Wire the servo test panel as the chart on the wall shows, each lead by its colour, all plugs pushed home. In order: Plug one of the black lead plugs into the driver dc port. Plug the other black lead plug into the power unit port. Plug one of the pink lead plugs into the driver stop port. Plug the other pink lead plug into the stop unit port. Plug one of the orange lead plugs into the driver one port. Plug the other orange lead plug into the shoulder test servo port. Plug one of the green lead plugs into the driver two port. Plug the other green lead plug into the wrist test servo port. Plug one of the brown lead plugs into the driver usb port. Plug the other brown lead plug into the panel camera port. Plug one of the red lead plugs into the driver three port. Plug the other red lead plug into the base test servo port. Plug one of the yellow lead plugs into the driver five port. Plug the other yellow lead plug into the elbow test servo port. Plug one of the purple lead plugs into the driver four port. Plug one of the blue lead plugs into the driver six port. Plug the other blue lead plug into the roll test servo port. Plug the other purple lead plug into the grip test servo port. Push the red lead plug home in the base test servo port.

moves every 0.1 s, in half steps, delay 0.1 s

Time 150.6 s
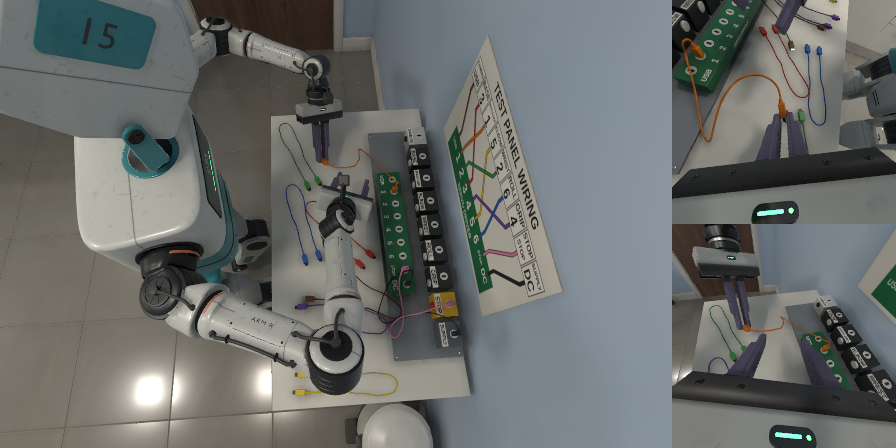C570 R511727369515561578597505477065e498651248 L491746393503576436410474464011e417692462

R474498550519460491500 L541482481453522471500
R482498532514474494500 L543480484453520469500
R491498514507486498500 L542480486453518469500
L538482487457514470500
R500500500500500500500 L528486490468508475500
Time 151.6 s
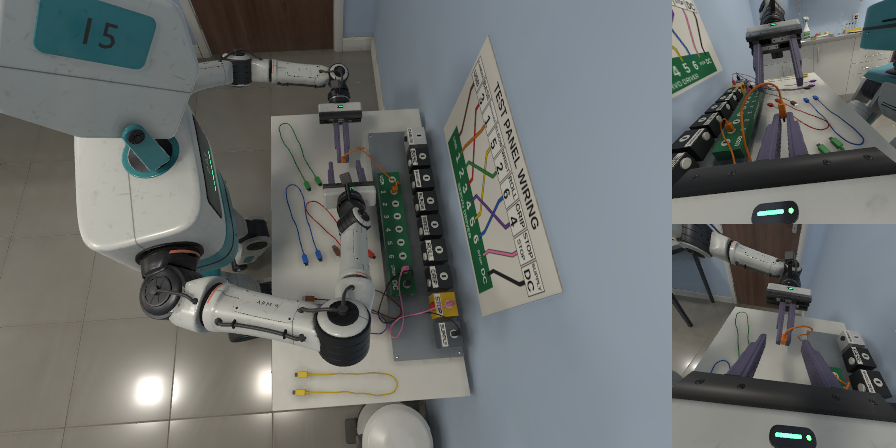C570 R506726379495550587600500505065e501650259 L506739388505526404400500495011e428707447

L500500500
hold
R501502504
R499510516
R499518529
R498522539
R498524541
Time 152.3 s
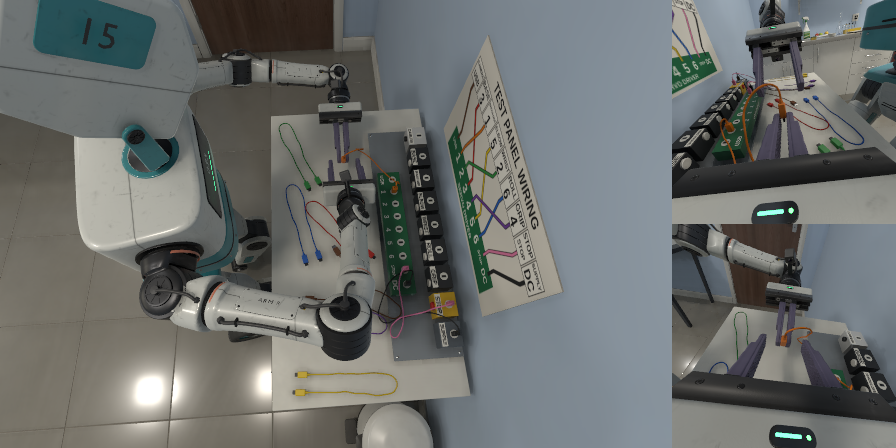C570 R506728382495550586600500505065e502653262 L506739388505526404400500495011e428707447

R499520531
R500510519
R501504509
hold
hold
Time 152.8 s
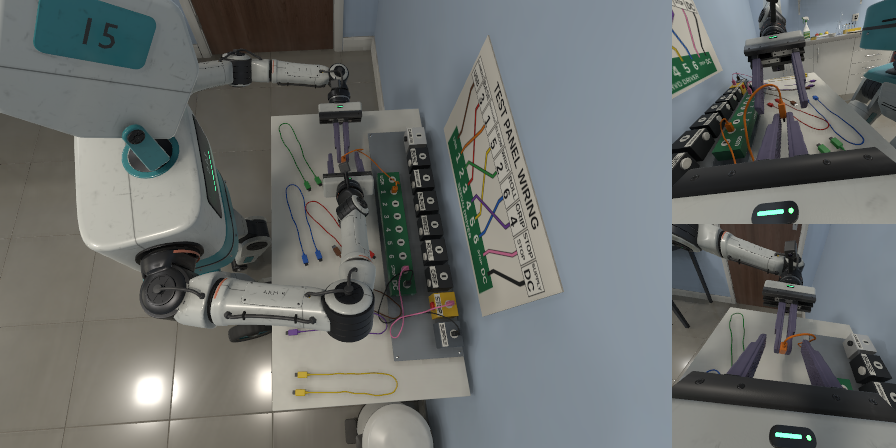C570 R506733389495550586600500505065e503658268 L506739388505526404400500495011e428707447

R500498500500500500460
R498500499500500500460
R498500499500500500460
hold
R500500500500500500460
R500500500500500500470
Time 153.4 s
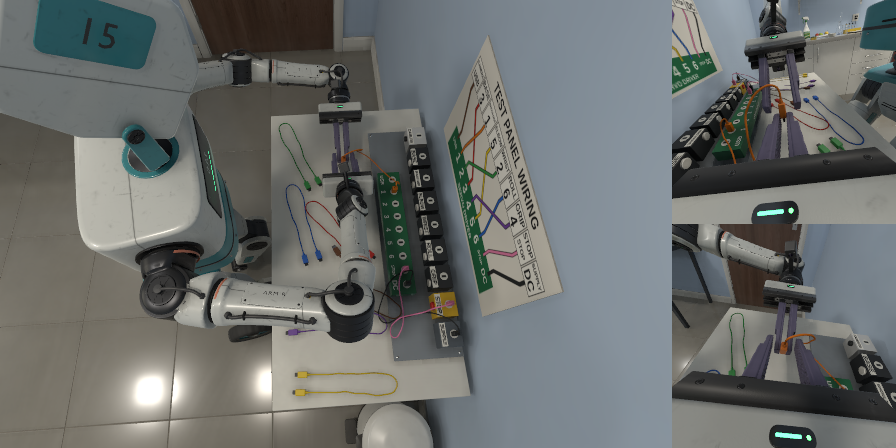C570 R506732389495550587600500505029e503658268 L506739388505526404400500495011e428707447

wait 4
R500500500
hold
hold
L500500500500500500522
hold
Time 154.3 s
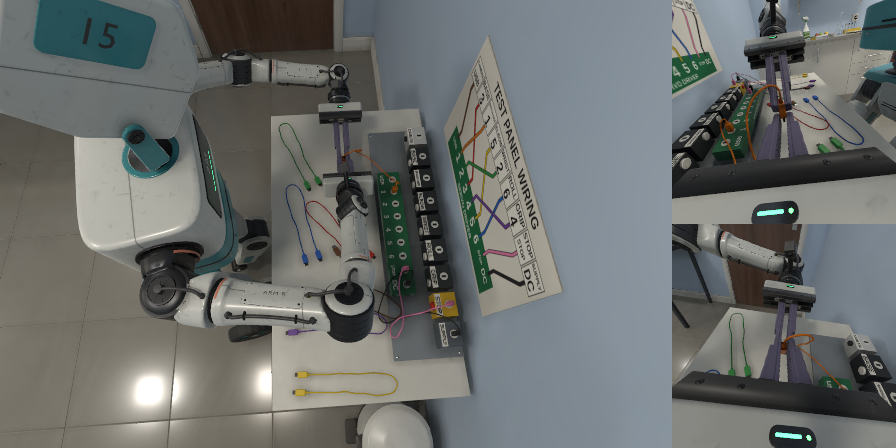C570 R506732389495550587600500505011e503658268 L506739388505526404400500495011e428707447

hold
hold
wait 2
L499500502
L499496510
R502500501 L499494523
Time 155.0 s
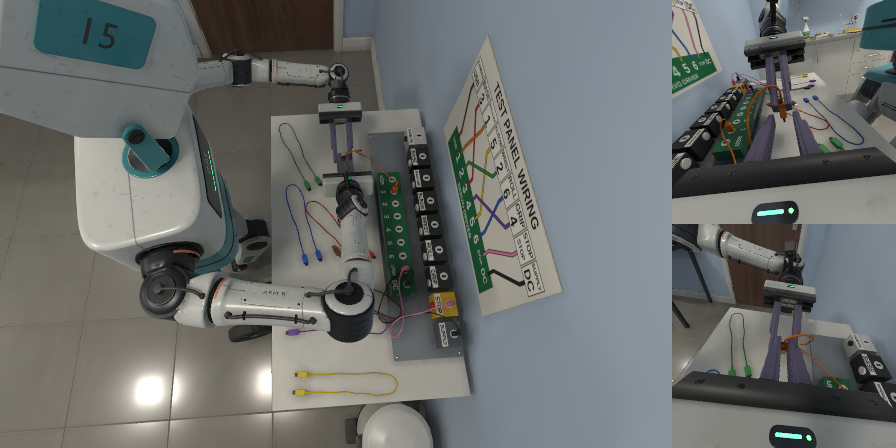C570 R506733389495550586600500505011e503658268 L506739388505526404400500495033e428707447

R509500499497504501500 L499490537
R522500496492514504500 L498488546
R548500494485528508500 L498490539
R571500493479542512500 L499494525
R587500489477554514500e498470527 L500496513
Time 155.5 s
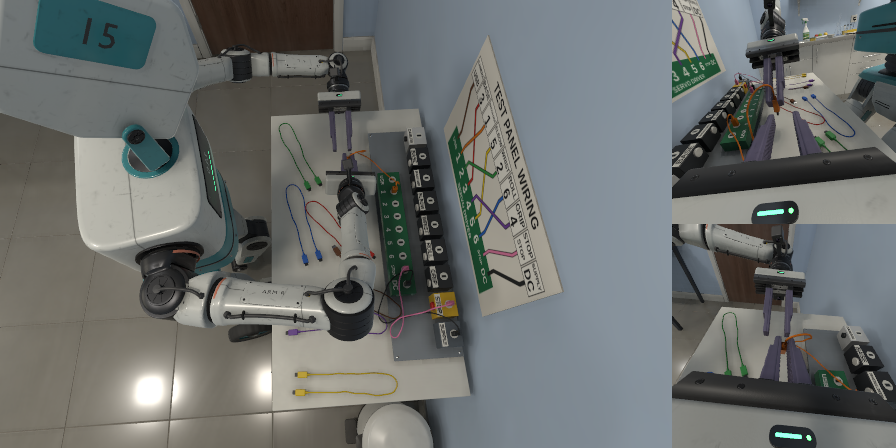C570 R511732389503555584600503494011e503656269 L505736397505526404400500495033e429705449

R594500487477560514500e498476533
R599498485478564510500e499484537
R597498484481566509500e499492550
R595498484486566506500e497496556
R591500484489566501500e496504568
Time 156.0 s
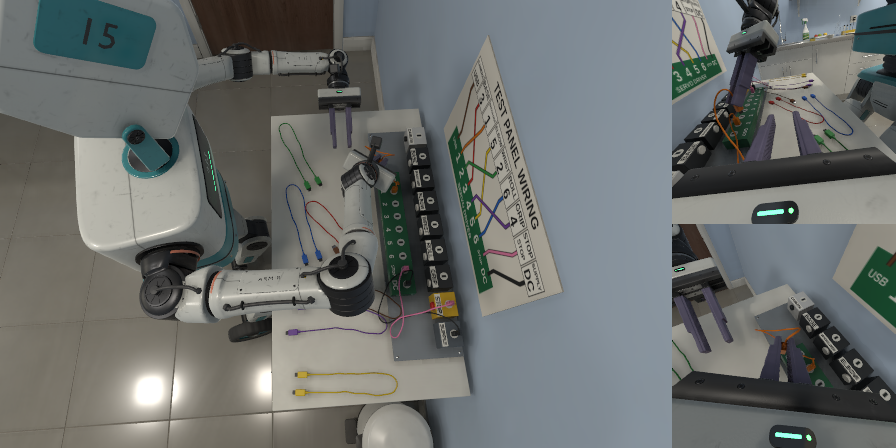C570 R537732385536572559580508441011e503650279 L505736399505526404400500495033e429704449

R582510486490568497500e493518577
R569522488494568494500e487526588
R556532488495566490500
R545534489497560489500
R530526492499544489500
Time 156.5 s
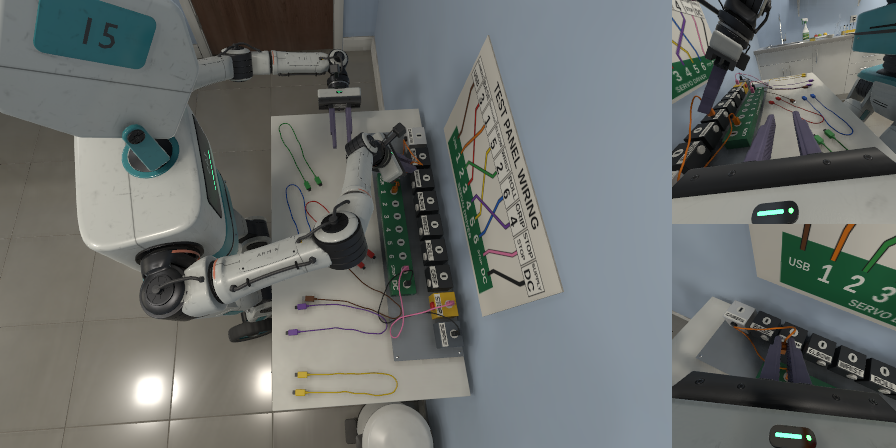C570 R557736381563575520529502404011e500655301 L505736399505526404400500495033e429704449

R518516495499528491500
R509508499499514496500
hold
hold
hold
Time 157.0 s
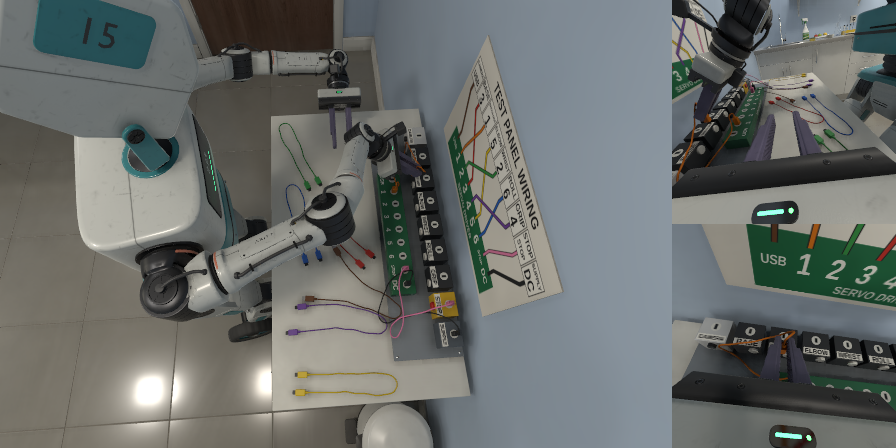C570 R562740380571571504505500400011e496662312 L505736399505526404400500495033e429704449

hold
R500500500
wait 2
R513502500 L494502494508500502500
R527502500 L487502490517498505500
R539504502 L478504483530496511500
R543504503 L470506476541494515500
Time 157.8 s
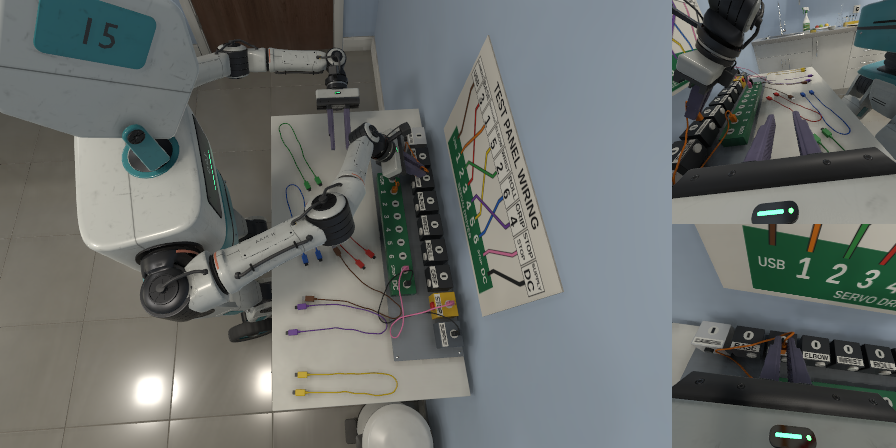C570 R566741380570571503505500400011e496663312 L503736397505535406400497494033e427703452

R535508502 L465506472549492517500
R523510501 L461504471551490518500
R512510502 L462504474552488516500
R504510501 L463506476552486516500
R499510502 L467514479550486515500
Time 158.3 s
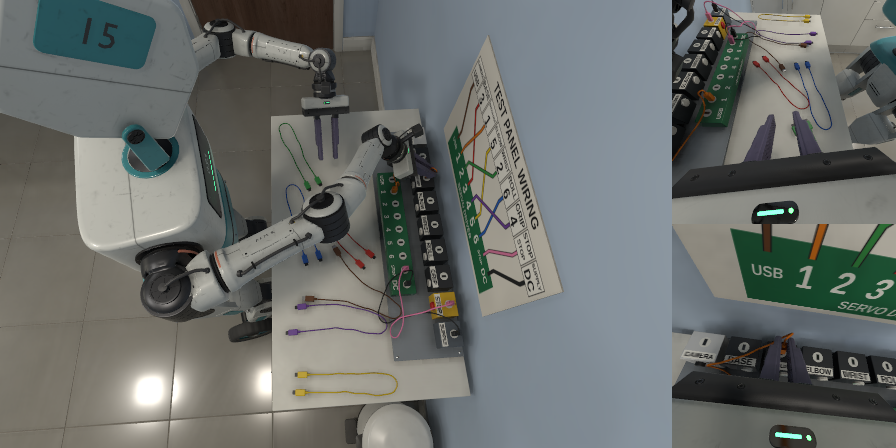C570 R573743380570571504505500400011e494669315 L493738390504574433403488480033e420693460

R500510500 L471524485550486514500
R500510500 L479534493551484512500
R500514500 L484540499551482510500
R500518500 L485542502550482507500
R498524499 L489538501546484506500
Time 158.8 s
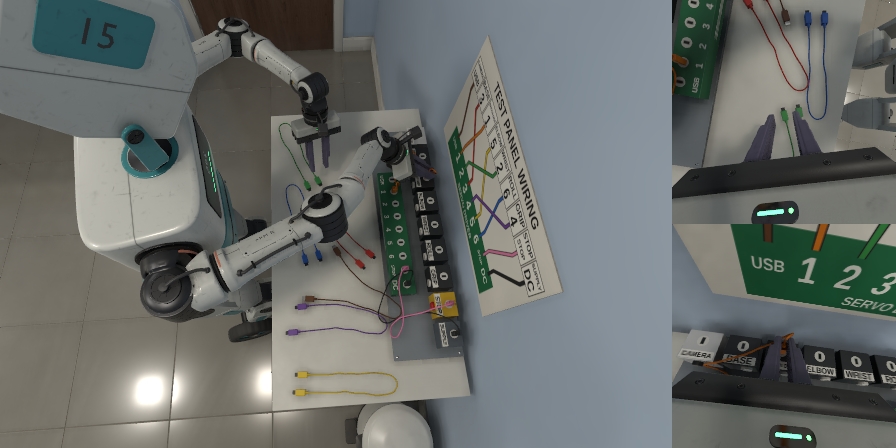C570 R573745380571570504505500400011e493670316 L487746387502597476409492460033e431688457

R498528499 L493528502536488505500
R498530499 L495518503522492503500
L497508501510496501500
hold
hold
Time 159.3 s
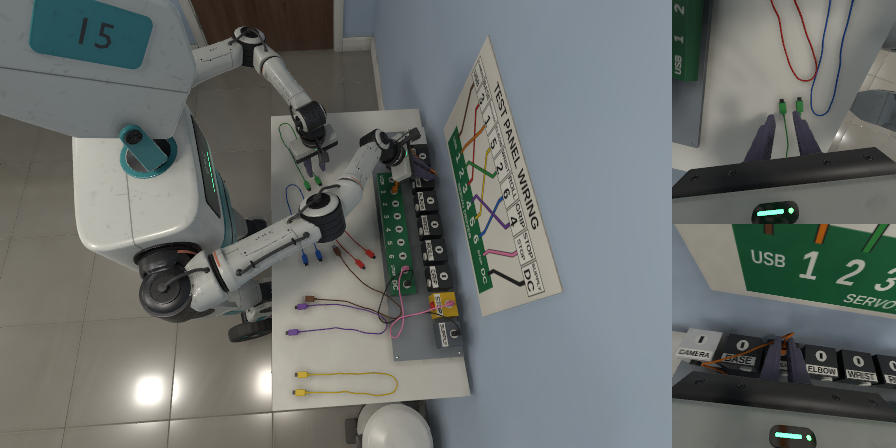C570 R573747381572569504505500400011e493672316 L485751387500600500413500451033e442689449

L502502501500500500500
hold
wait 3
L504502501
L506504502
hold
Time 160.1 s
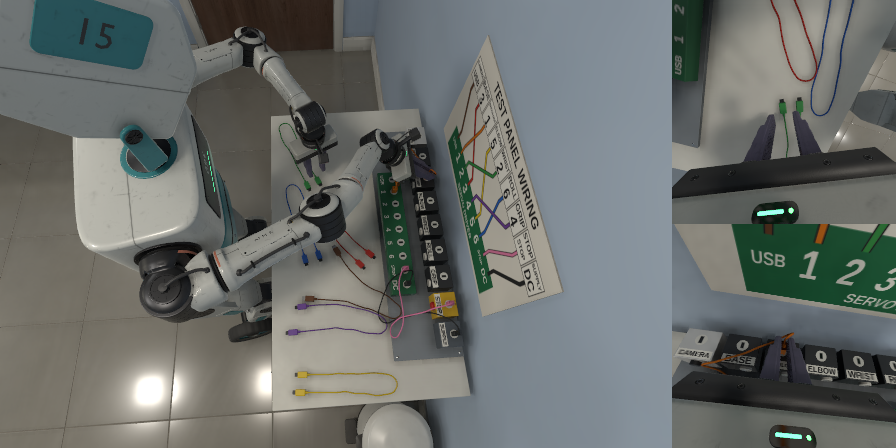C570 R573747381572569504505500400011e493672316 L485751387500600500413500451033e442689449

hold
hold
R498516499 L506514495
R498506499 L510528488
R498500499 L512540483
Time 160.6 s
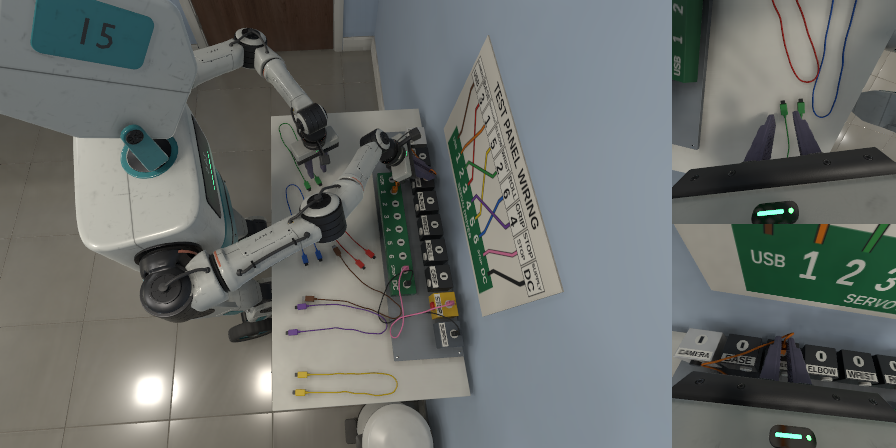C570 R573747381571570504505500400011e493672316 L486754387500600500413500451033e442690448

R498498499 L512548481
L509548486
L505540491
L501528496
L500518500
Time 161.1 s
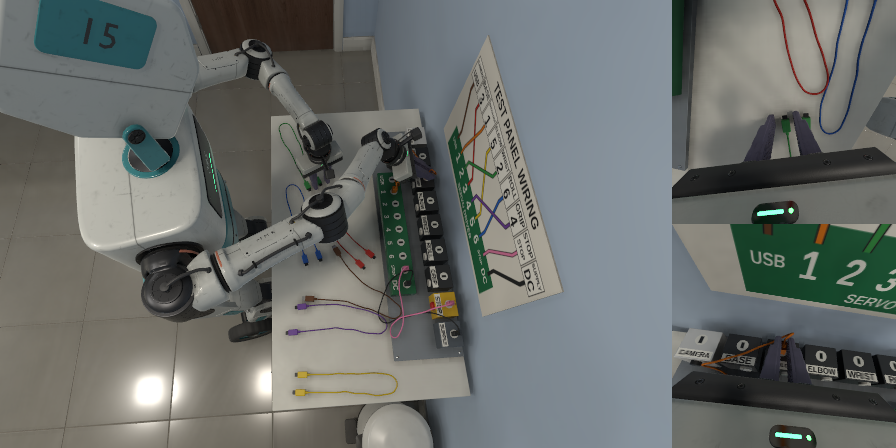C570 R573747381571571504505500400011e493671316 L488765383500600500413500451033e444695444

hold
hold
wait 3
L498498499
hold
hold
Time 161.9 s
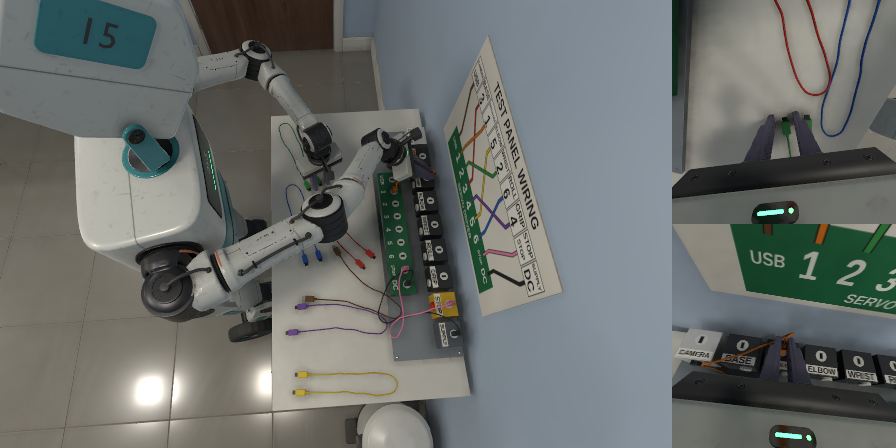C570 R573747381571571504505500400011e493671316 L488767383500600500413500451033e444696444

hold
R498496499500500500514 L498500499500500500467
R498496499500500500513
hold
L500500500
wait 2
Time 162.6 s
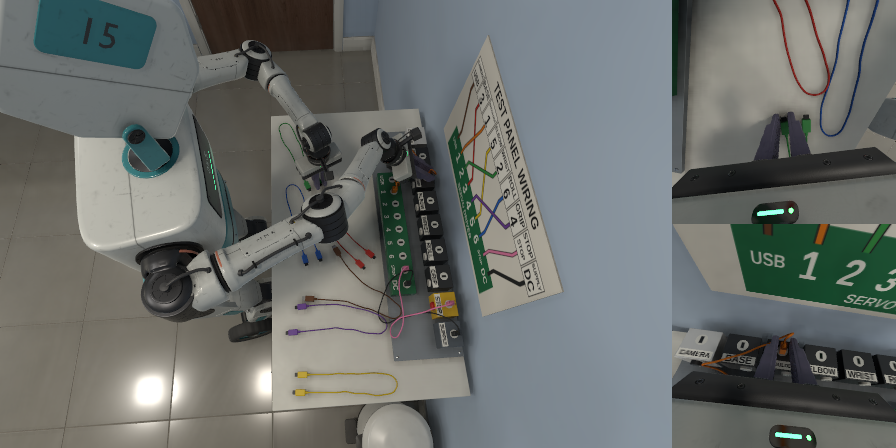C570 R573746381571570504506500400024e493671316 L488767383500600500413500451015e444696444

hold
hold
R492490500
R482480497
R474464490 L500490500
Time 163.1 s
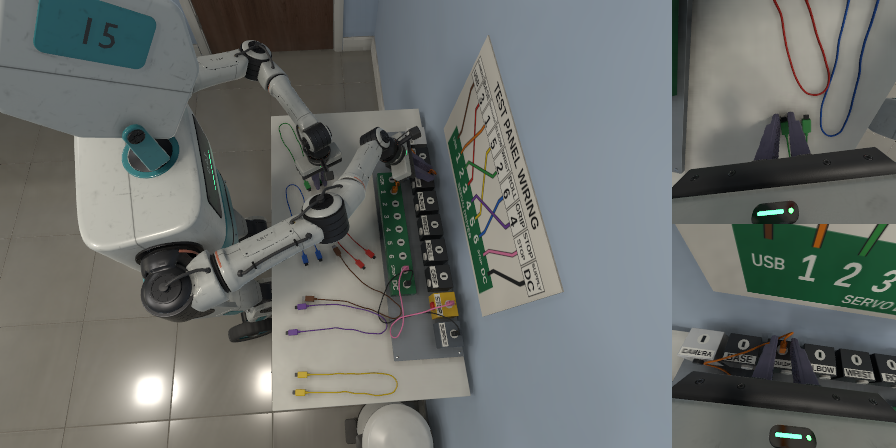C570 R572745380571571504505500400024e494670315 L488767383500600500413500451015e444696444

R467454477 L503480499497494501500
R472454449 L505470497491480501500
R482464423 L509464497487464502500
R490470405 L512464495480448504500
R487474402499502502540 L515468492475436507500
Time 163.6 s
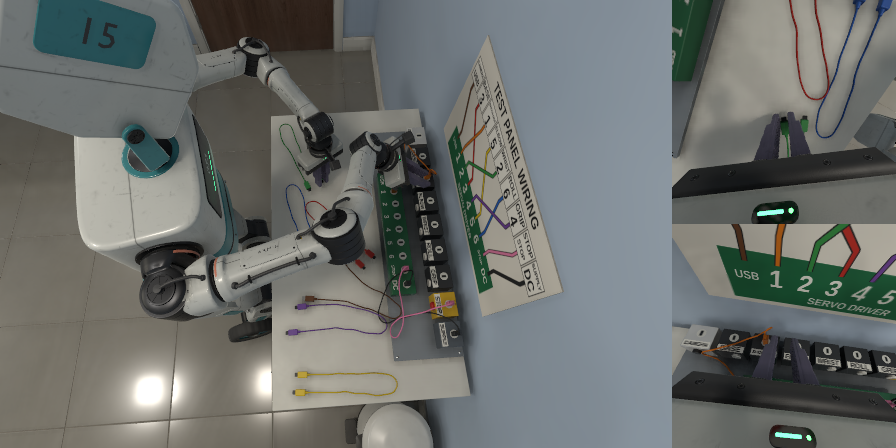C570 R565734367571570504506500400024e500656301 L489759382500600492424494435015e443695446

R474478423504502501540 L517472493472430510500
R454484452510500501540 L517472493473430513500
R430490491519500500540 L517470493472432516500
R409494522525502500522 L519470493473434521500
R398498537527502502500e501504498 L523474495471434525500
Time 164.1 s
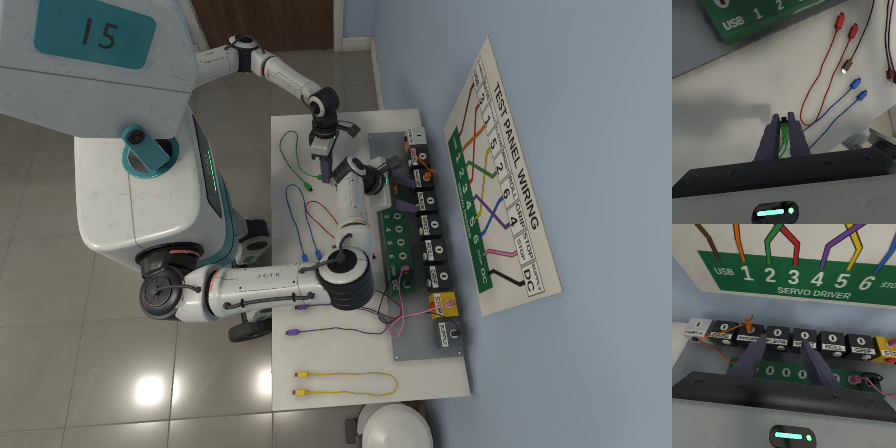C570 R552729355571569512506512401064e502648280 L494751380501594466481467408015e436696450

R397498541529500503500e500506506 L525478493473436527500
R397496541529500503500 L527484494471438531500e491504503
R397498541529500503500 L531486495471438533500
R400498540527500502500 L533484496472440537500
R406498538524500503500 L531486495470444541500
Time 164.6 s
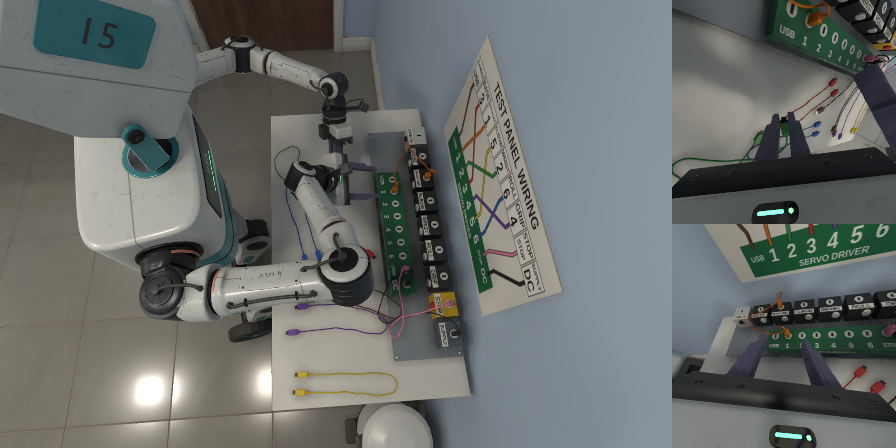C570 R524728366570565530505538408064e503652282 L501746379503582443546448428015e433698451

R428498528520498504500 L533486496472446544500
R454498519514498502500e498512518 L533486496471448545500
R478500510 L531484493471450547500
L531484495472454550500
L530484497472458550500
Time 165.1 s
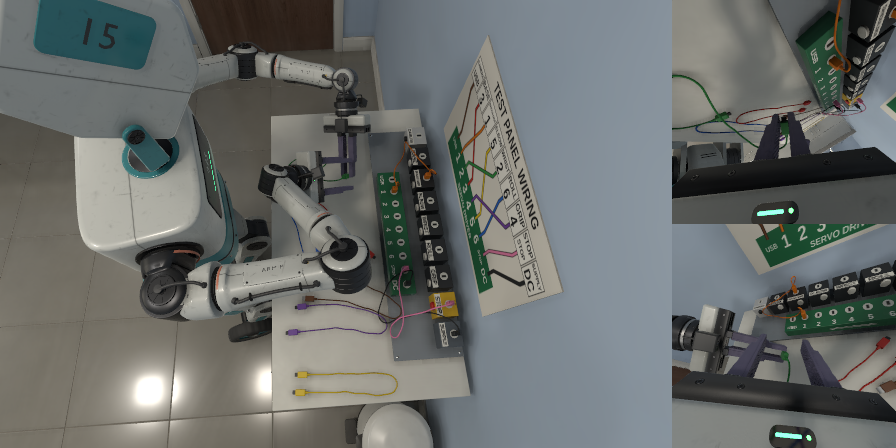C570 R510727371569561539505550414064e503657288 L510742378504564423591466476015e435701448

R501500498 L528486496474462549500
L521490498480472538500
L515492498486484525500
L507496498494492513500
hold
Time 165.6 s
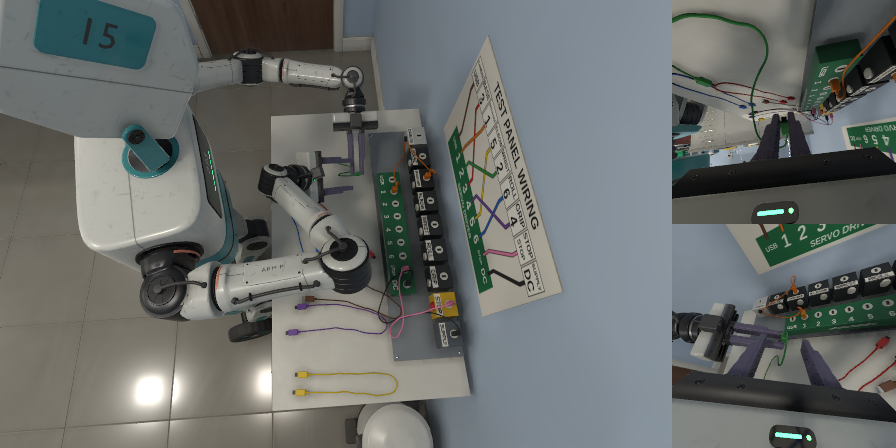C570 R510727371569561539505550413064e503657288 L516739377505550413600499505015e438703444

L499500502
hold
hold
hold
R511510505
R524522512
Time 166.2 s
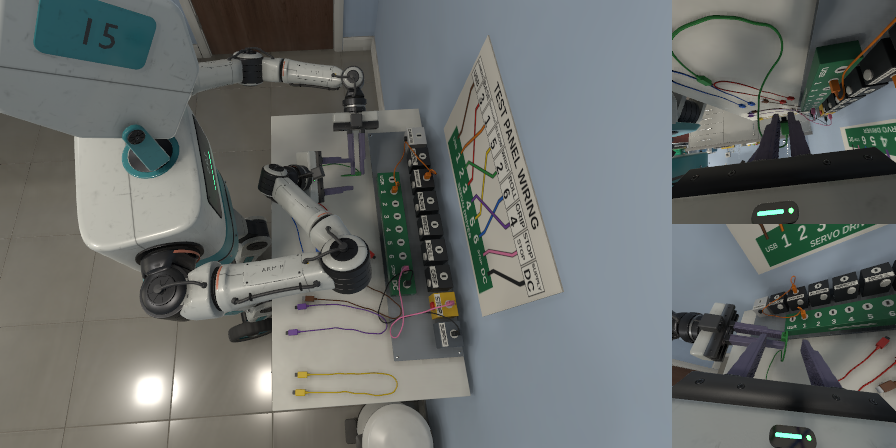C570 R510727371569561539505550413064e503657288 L516739377505550414600500505015e438703444

R533530516
R534530519
R527522515
R516514509
R507506504
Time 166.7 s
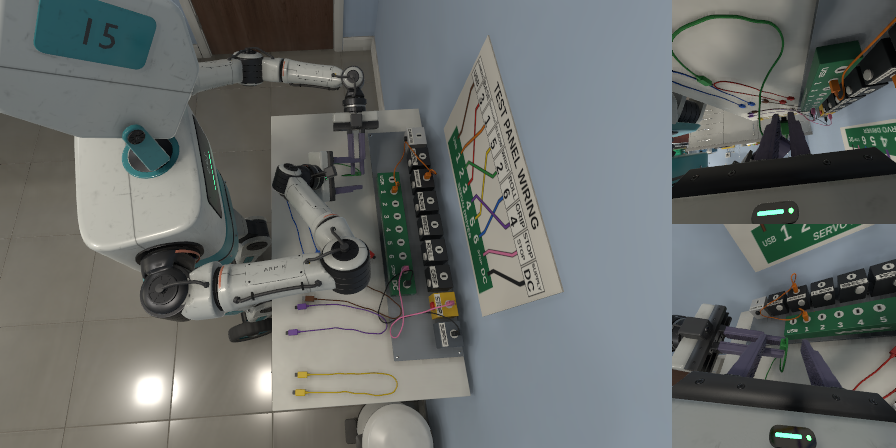C570 R517734375569561539505550413064e503662289 L516739377505550414600500505015e438703444

R502502501
Re499494502
R502500501500500500460
R500500500500500500460
R500500500500500500460
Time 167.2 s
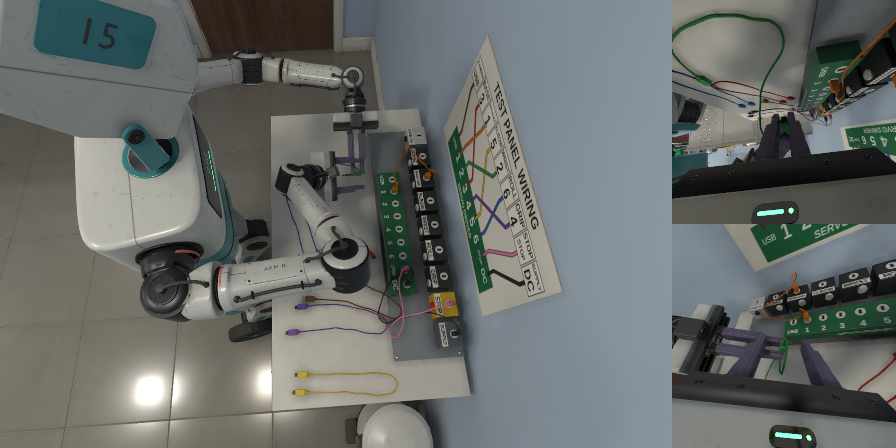C570 R518735376569561539505550413064e503661289 L516738377505550414600500505015e438703444

hold
R500500500500500500460
R500500500500500500461
hold
hold
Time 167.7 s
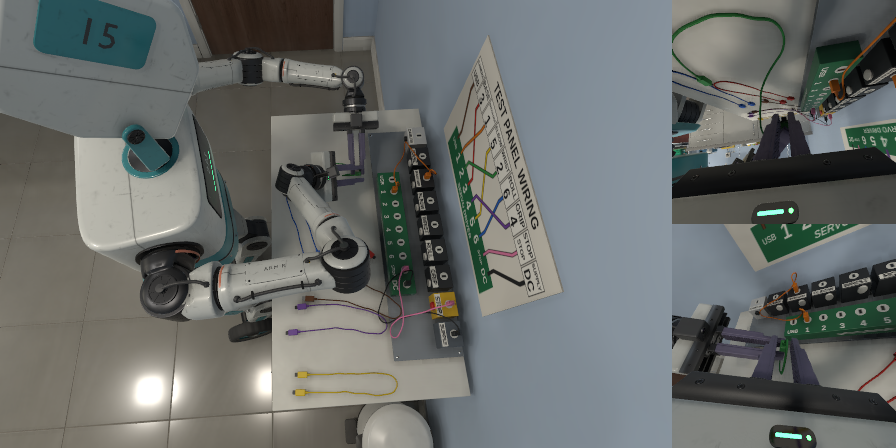C570 R518735376569561539505550413024e503662289 L516739377505550414600500505015e438703444

hold
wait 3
L500500500500500500518
hold
hold
hold
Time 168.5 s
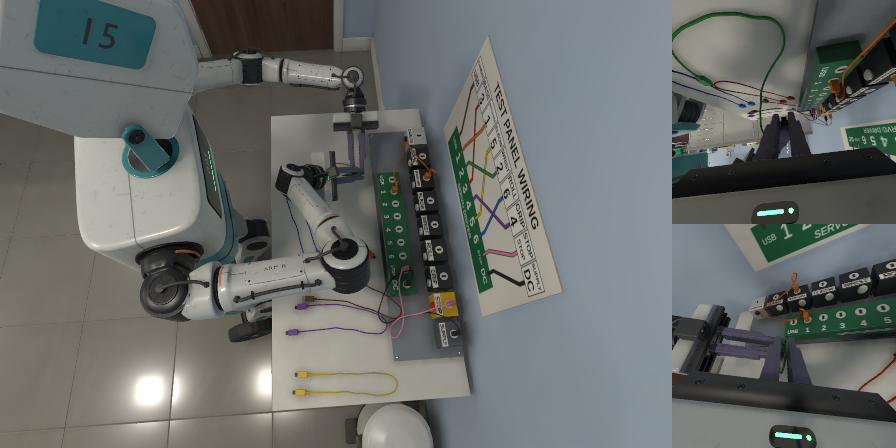C570 R518735376569561539505550413011e503662289 L516739377505550413600500505025e438703444

hold
hold
L501498504
L500492515
R501500498 L498484527
R504500493496500499500 L497478537
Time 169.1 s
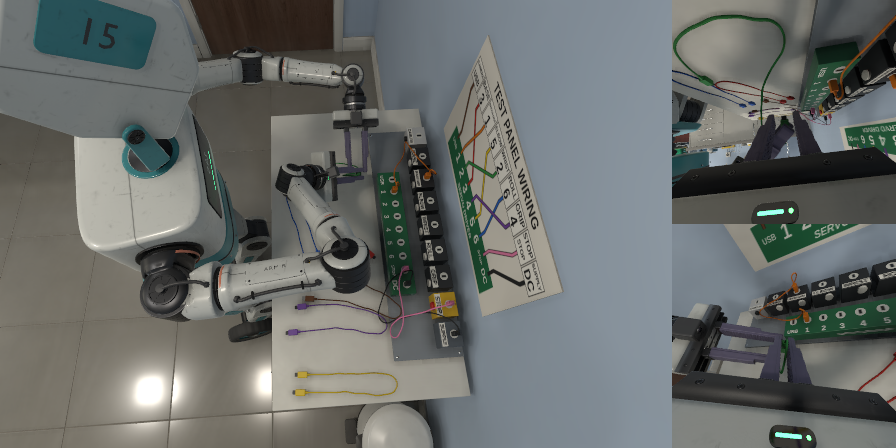C570 R518735376569561539505550413011e503662289 L516737379505550414600500505033e438702445

R518504476488500498500 L499478537
R535510454478502497500 L499482531
R547518443468502496500e501470490 L499490516
R551524445461502496500e496472505 L500496506e500500500
R551534457458500500500e495488524
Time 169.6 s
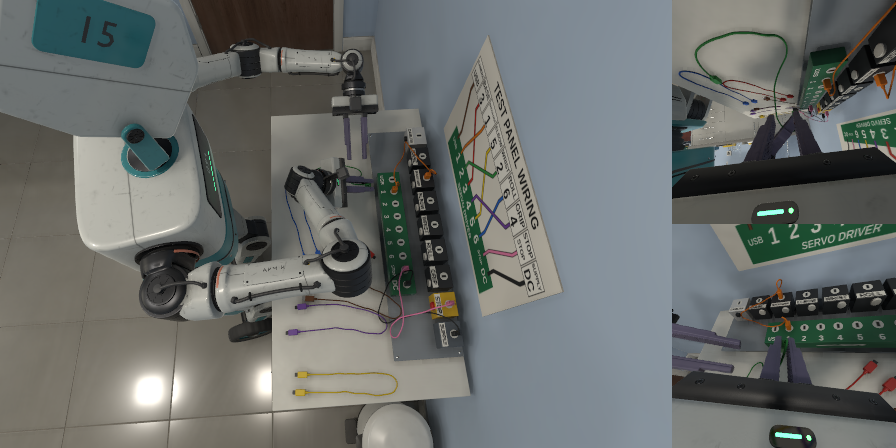C570 R527737366571566526505532405011e503658287 L516733387505550414600499505033e437699447

R548542475458500500500e494502540
R537536489465500499500e491506548
R524528497475500500500
R515516498487500502500
R504504499496500501500
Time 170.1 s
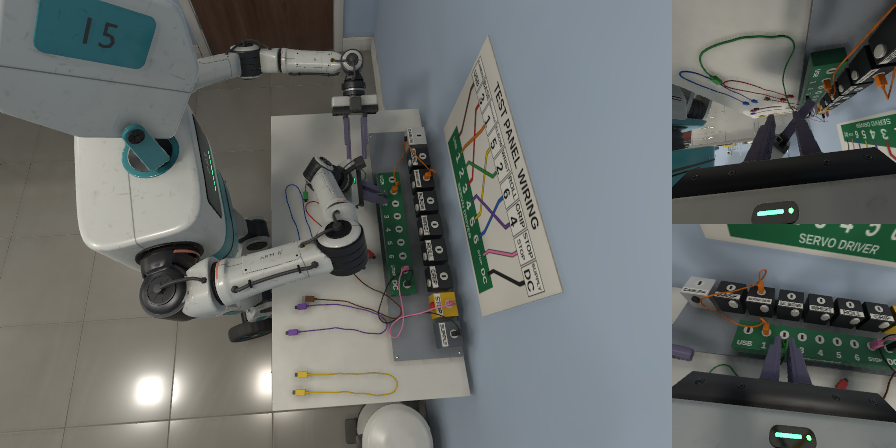C570 R537747361571571504505501400011e501658296 L516733387505550414600500505033e437699447

R500500500
hold
hold
hold
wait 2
R512500502
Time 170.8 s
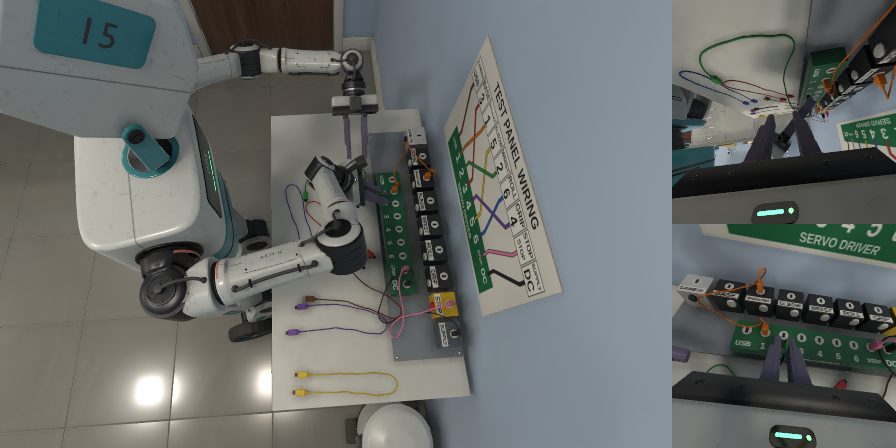C570 R537747361571571504505500400011e501658297 L516733387505550414600500505033e437699447

R525502501
R537504501
R544506501
R535508501
R523510501
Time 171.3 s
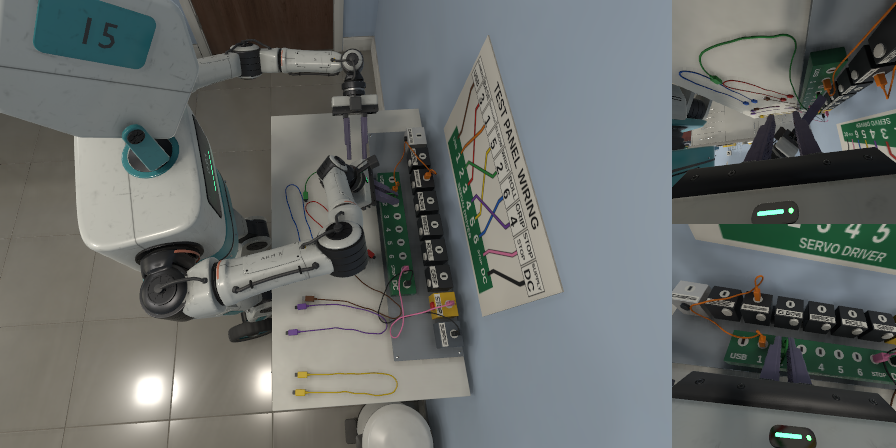C570 R546748361570571503505500400011e502659296 L516733387505550414600500505033e437699447

R512510502
R504510501
R500510500
R498510499
R498512499
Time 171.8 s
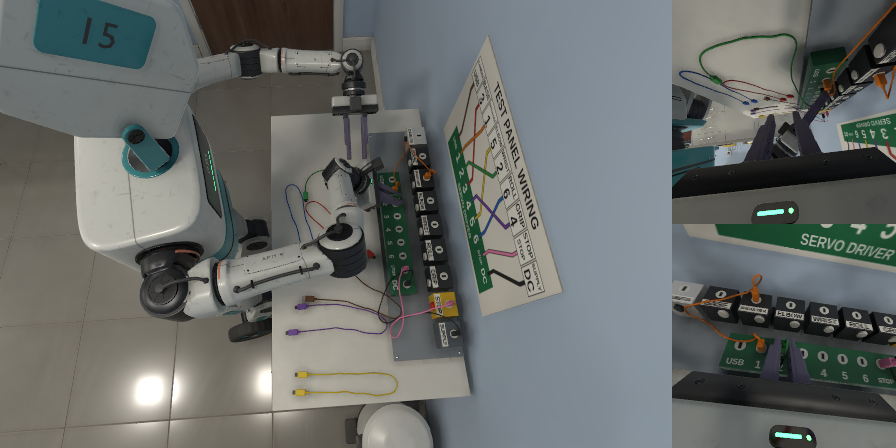C570 R548751361571571504505500400011e502662296 L516733387505550414600500505033e437699447

R500512500
R500516500
R500522500
R498526499e498508506
R498528499
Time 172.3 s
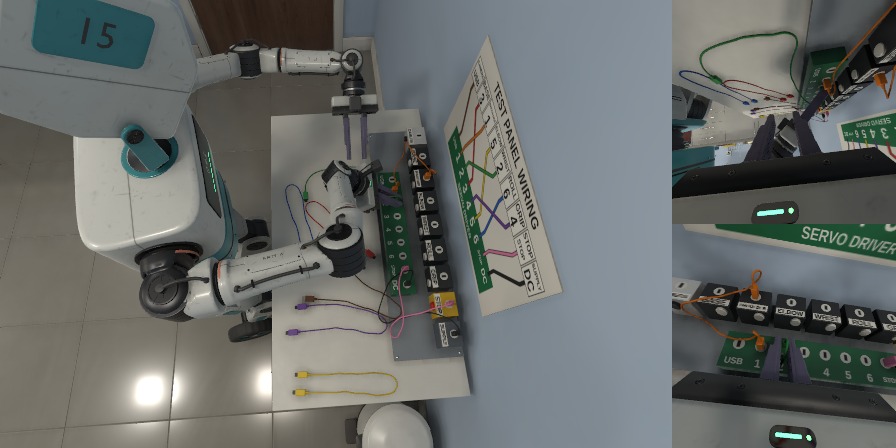C570 R548753361571570504505500400011e501664297 L515733387505550414600499505033e437699447

R498526499
hold
hold
R498516499
R498506499
R498500499
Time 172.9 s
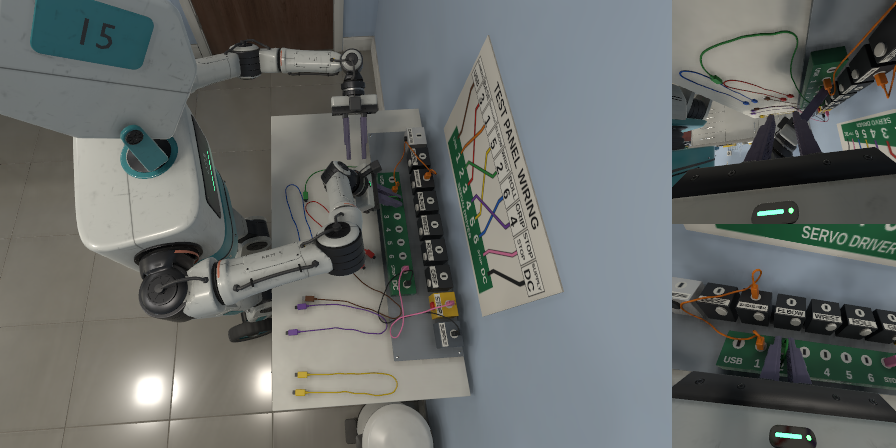C570 R548753361572570504505500400011e501664297 L515733387505550414600499505033e437699447

R498498499
hold
hold
R498498499500500500514
R498498499500500500513
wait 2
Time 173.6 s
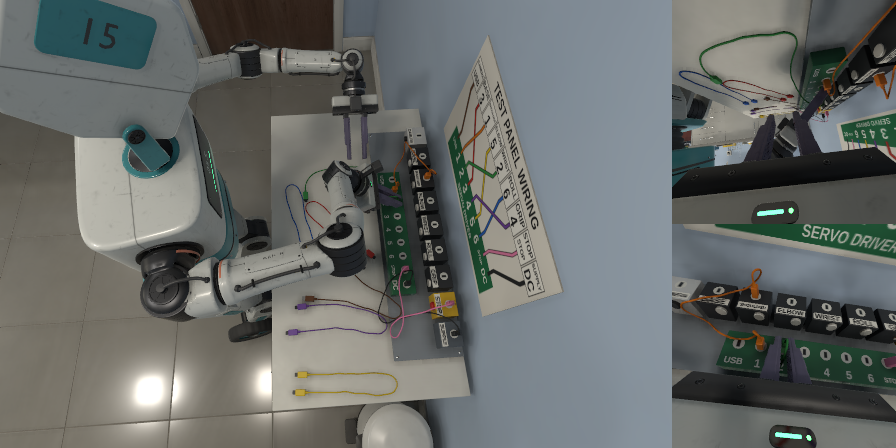C570 R548753361571571504505500400011e501663297 L516733387505550414600500505033e437699447

R498496499 L498500499
R494490500 L489504495506500500500
R487482500 L475506486516500501500
R475466499 L454510473529500503500
R461450496 L436512463539500502500
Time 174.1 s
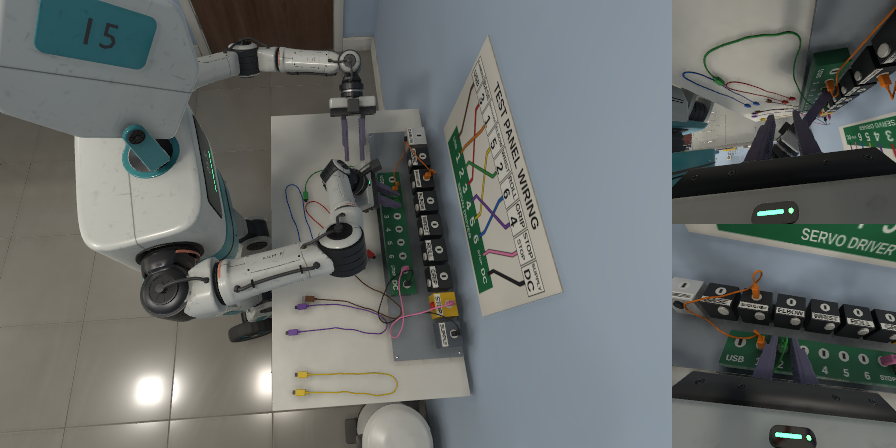C570 R547751361571571504505500400024e502662296 L513734385505555417600500505033e435699449

R454438492e499454491 L425514458546500502500
R454436486500498500540e497446482 L421514457549500503500
R459444464499494502540 L419512456549502503500
R465454443497490501540 L419514458549502505500
R473464427500486500540 L428522463549500505500
